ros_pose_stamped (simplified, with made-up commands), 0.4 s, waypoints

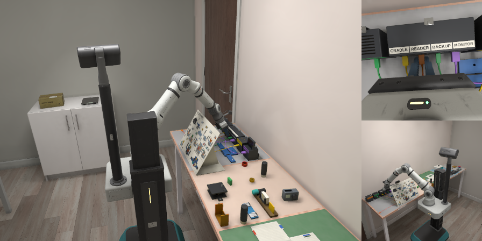R 316 -617 53, 0 -44 -90, -100 0 0, 14. Base. Camera -1306 59 900, 90 -19 -39, -22 -98 -3
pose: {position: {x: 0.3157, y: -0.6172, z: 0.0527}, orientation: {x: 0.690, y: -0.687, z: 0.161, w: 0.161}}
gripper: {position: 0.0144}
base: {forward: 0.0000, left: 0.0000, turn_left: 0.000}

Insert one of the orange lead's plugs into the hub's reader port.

pose: {position: {x: 0.3155, y: -0.6159, z: 0.0526}, orientation: {x: 0.691, y: -0.686, z: 0.157, w: 0.162}}
gripper: {position: 0.0264}
